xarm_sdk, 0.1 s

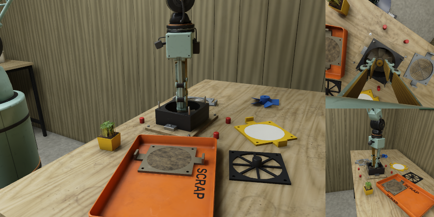R 427 -532 84, 0 0 -100, 91 40 0, 33. Base. Camera -371 -1000 408, 77 53 -35, 55 -83 -5
arm.set_servo_cartesian([427.4, -531.5, 84.4, -180.0, -0.1, 113.8])
arm.set_gripper_position(160)
base.move(0.0, 0.0, 0.0)

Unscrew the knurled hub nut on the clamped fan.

arm.set_servo_cartesian([427.3, -531.8, 82.1, -180.0, -0.1, 100.8])
base.move(-0.1, -0.1, 0.0)
